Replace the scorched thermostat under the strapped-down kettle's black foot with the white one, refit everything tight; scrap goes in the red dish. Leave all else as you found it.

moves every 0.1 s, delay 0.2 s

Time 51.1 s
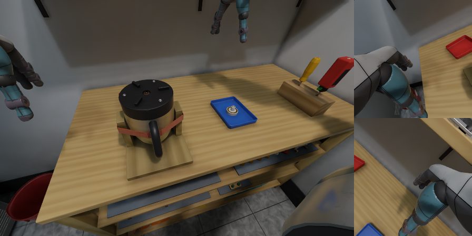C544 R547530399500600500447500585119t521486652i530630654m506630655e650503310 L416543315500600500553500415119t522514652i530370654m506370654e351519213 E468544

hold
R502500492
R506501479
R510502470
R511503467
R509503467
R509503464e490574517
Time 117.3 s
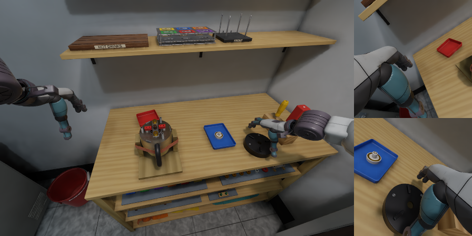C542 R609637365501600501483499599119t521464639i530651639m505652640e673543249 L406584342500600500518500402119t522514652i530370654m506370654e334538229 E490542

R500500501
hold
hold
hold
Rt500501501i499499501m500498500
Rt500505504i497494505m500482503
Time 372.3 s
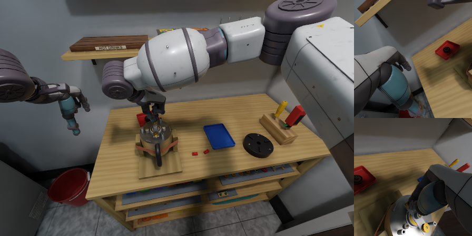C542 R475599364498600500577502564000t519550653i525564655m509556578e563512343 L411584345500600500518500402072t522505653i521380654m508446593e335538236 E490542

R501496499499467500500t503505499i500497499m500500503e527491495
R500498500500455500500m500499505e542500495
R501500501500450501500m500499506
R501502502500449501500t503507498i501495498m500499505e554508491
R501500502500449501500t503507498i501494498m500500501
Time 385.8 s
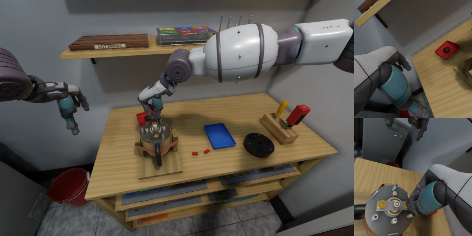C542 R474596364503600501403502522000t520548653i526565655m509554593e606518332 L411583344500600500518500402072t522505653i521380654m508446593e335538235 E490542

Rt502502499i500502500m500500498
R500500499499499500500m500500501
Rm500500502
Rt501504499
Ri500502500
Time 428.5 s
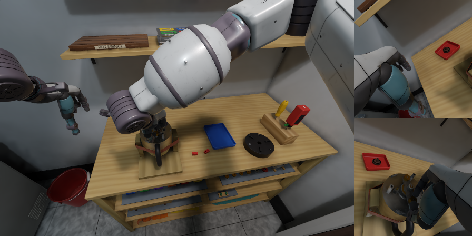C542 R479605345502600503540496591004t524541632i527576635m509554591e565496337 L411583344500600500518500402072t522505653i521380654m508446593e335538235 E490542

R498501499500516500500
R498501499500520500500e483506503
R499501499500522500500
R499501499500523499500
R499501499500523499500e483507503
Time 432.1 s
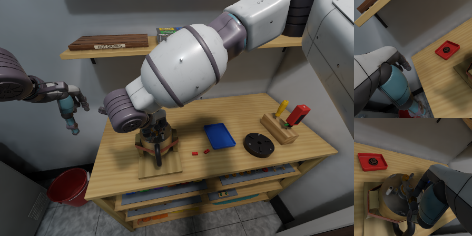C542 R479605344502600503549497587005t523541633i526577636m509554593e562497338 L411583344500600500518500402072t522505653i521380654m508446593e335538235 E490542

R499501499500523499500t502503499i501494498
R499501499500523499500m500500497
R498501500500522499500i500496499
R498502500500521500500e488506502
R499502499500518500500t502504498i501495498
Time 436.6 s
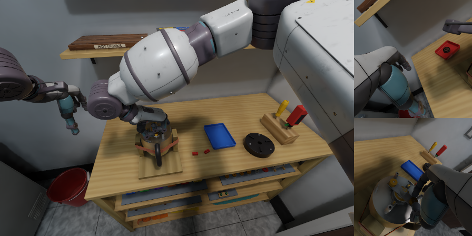C542 R479605345503600502591496542002t518542633i528574635m509553581e552504340 L411583344500600500518500402072t522505653i521380654m508446593e335538235 E490542

R501500497500491500500t500499500i500501500m500500501
R501500498500490500500
R501500499500484500500t499498500i500501500
R501500499500477500500i500501500e513490497
R501500500500473500500t499496500i500503500
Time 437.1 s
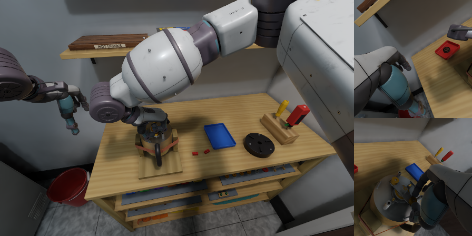C542 R479605344503600502584496554004t518541633i528576636m509554581e554503340 L411583344500600500518500402072t522505653i521380654m508446593e335538235 E490542

R500500501500472501500i500504500
R500500501500472501500i500504500e522492496
R501500501500475501500
R500499500500484500500t503499501i499500500m500500505
R501501500500494500500t505500501m500500508
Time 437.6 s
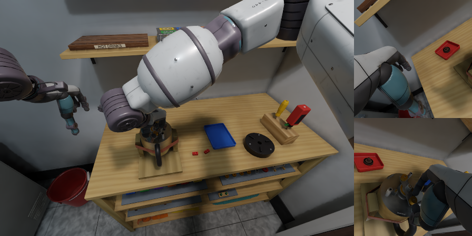C542 R479605344502600503549496587010t517537633i528580636m509554581e562499338 L411583344500600500518500402072t522505653i521380654m508446593e335538235 E490542

Rt505500500m500500508
Rt504500500i499499500m500501506
Ri499500500m500501504
hold
R500498500
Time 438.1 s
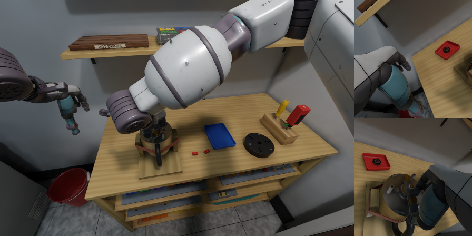C542 R479605345502600503540496591010t523537633i526580636m509554591e566498338 L411583344500600500518500402072t522505653i521380654m508446593e335538235 E490542

R500496500m500500501
R500493500
R500490500
R499488500e503492497
R499489500e502492497
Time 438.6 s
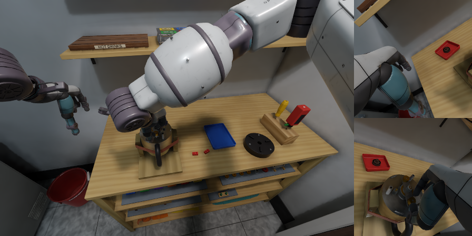C542 R479603344502600503541496591010t524536633i526580636m509554593e566497337 L411583344500600500518500402072t522505653i521380654m508446593e335538235 E490542

R500492500e502492497
hold
hold
hold
hold
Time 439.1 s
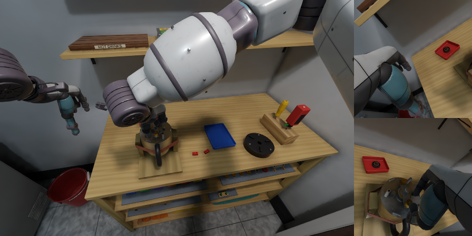C542 R479599344502600503541496591010t524536633i526580636m509554593e567494336 L411583344500600500518500402072t522505653i521380654m508446593e335538235 E490542

hold
hold
R499500500
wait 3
R500491500
R500483500
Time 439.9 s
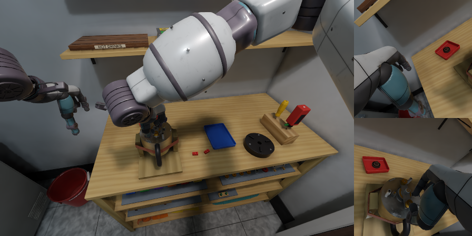C542 R479599345502600503541496591010t524536633i526580636m509554593e567494336 L411583344500600500518500402072t522505653i521380654m508446593e335538235 E490542

R500485500
hold
hold
hold
hold
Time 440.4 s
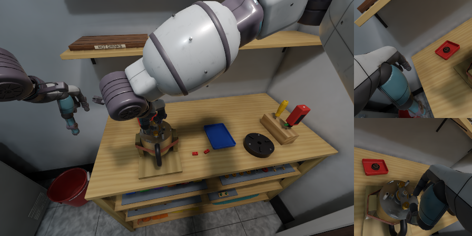C542 R479594345502600503541496591010t524536633i526580636m509554593e568492335 L411583344500600500518500402072t522505653i521380654m508446593e335538235 E490542

hold
Rt501499501i500501502
Rt501492509i498511512
Rt501476519i496530519
Rt501463518i496542514
Rt498462510i498535505
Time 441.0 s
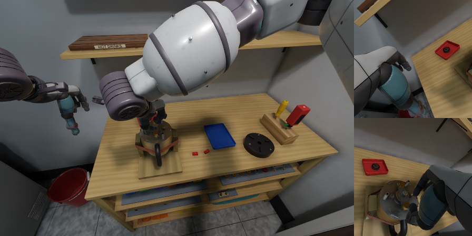C542 R479594345502600503541496591014t524534636i525583640m509554593e568492335 L411583344500600500518500402072t522505653i521380654m508446593e335538235 E490542

Rt498474501i500517499
Rt497487498i500507498
Rt498494498i500503499
hold
hold
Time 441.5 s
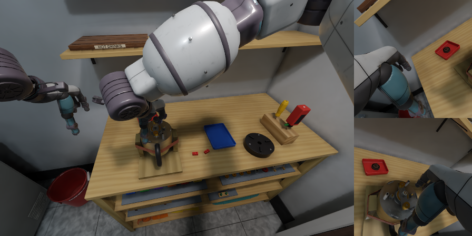C542 R479594345502600503541496591081t523489653i522627653m509554593e568492335 L411583344500600500518500402072t522505653i521380654m508446593e335538235 E490542

R504492500500498500500t500504501i500495502
R510486501500495500500t500510501i500488502
R526496505500488501500t500513502i500486502e541495490
R542513507500481501500t500513501i500487501
R550527508500477501500t499511500i500490500
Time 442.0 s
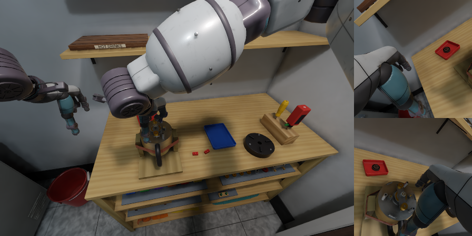C542 R481591345502600503538496593078t522491653i521624654m509554593e572490334 L411583344500600500518500402072t522505653i521380654m508446593e335538235 E490542

R550535508501477500500t500511500i500489500e572527486
R547540508501478500500t500511500i500490500e568527482
R544542507500479501500t500511500i500490500e563531478
R542544506500480501500t500510500i500490500e563532475
R543542507501480501500t500509500i500490500e559532471
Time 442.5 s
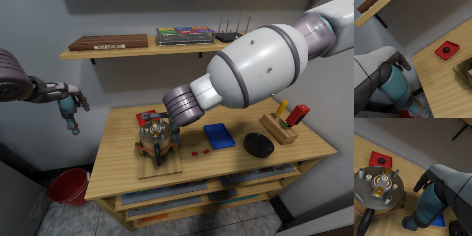C542 R503604349500600505501495600050t522509653i522605655m509554593e605499327 L411583344500600500518500402072t522505653i521380654m508446593e335538235 E490542

R544543507501480500500t500509500i501489500e555532469
R542540508500481501500t500509500i501489500e554535465
R540542506500482501500t500509500i501489500e553545462 Le500501500
R539540506500482501500t500510500i501494500e550551458
R533531506500485501500t500506500i500498500e538541463
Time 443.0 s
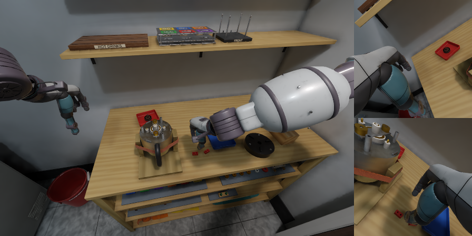C542 R524626353499600505465495594028t522524653i522589655m509554593e634515313 L411583344500600500518500402072t522505653i521380654m508446593e335538235 E490542

R525525504500489501500t500507498i501489497m500500499e524527474
R513512503t500500499i500498500m499500500e512512486
Rt500502500i500499500e505506494
R500501500500500500500t501507499i501496499m500500499
Rt502521494i503480493m500500496
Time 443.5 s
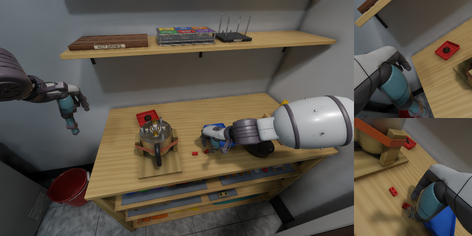C542 R538640355497600504445494583011t522534652i524577654m509554592e650532298 L411583344500600500518500402072t522505653i521380654m508446593e335539235 E490542

R500501500t500499501i500502501m500500501
R499504500t499499501i499503501m500500501
R497508499t499489504i498513504m500500503e498508503
R497511499i499506501e499512502
R498512499e500513501
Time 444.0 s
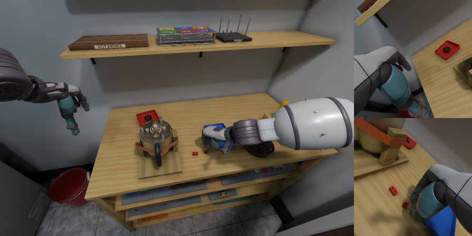C542 R539641355497600504445494583004t522540652i524574654m508554592e651533298 L411583344500600500518500402072t522505653i521380654m508446593e335539235 E490542

R500510500t500499500e500511500
R500508500e500512499
R500506500e501510498
R500506499e501510498
Re502505498
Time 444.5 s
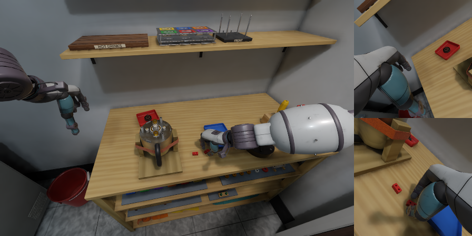C542 R538646355497600504445495583011t522536653i523580655m508554593e651539298 L411583344500600500518500402072t522505653i521380654m508446593e335538235 E490542

R501504500
Rt500499500
Rt500499500
Rt500501500i500499500
R500502501t500504500i500496500e501506498
R500501501e502506497
R501501501i500495500e502505497
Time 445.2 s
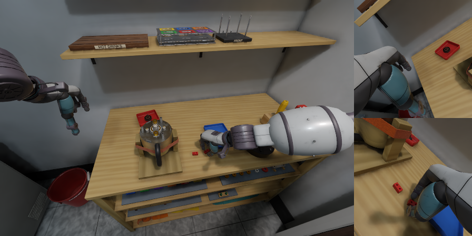C542 R538647355497600504445495583010t521537653i523580655m508554593e651541298 L411583344500600500518500402072t522505653i521380654m508446593e335539235 E490542

Rt500504500i501495500e501503498
Rt500504500i501495500
Ri501495500
Rt500501500i500499500
Rt500504499i500496499m500500498
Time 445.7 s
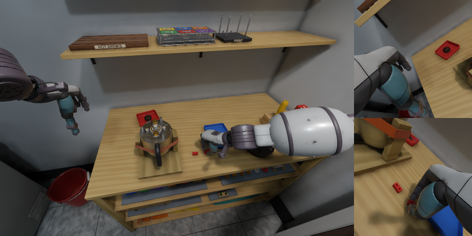C542 R538647355497600504445495583003t522541653i524573655m508554593e652542297 L411583344500600500518500402072t522505653i521380654m508446593e335539235 E490542

Rt500506498i500495498m500499496
Rt500507498i501493498
Ri501494498m500500496
R500499500m500500496
R500497500m500500496
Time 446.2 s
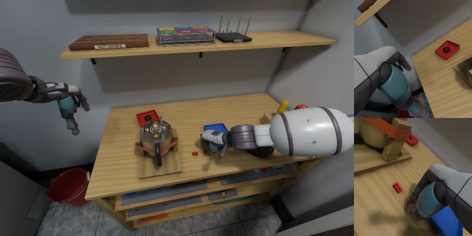C542 R538647355497600504445495583001t521542653i524572655m508554590e652542297 L411583344500600500518500402072t522505653i521380654m508446593e335539235 E490542

R500493500m500500496
R500491500
R500488500t502506499m500500496
R499486500
R492481500500501499500
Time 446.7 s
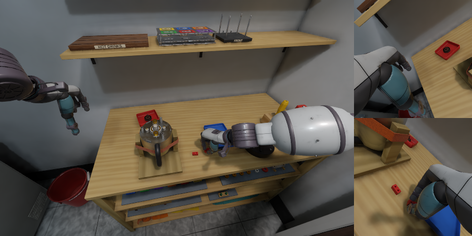C542 R538644355497600504445494583001t521542653i524571655m508554584e653541296 L411583344500600500518500402072t522505653i521380654m508446593e335539235 E490542

R483474500500502499500t501507498m500501499
R473464500500504500500e487486517
R467456500500505500500e483480522
R463451499500506500500e478477526
R463450499499506500500e474476527
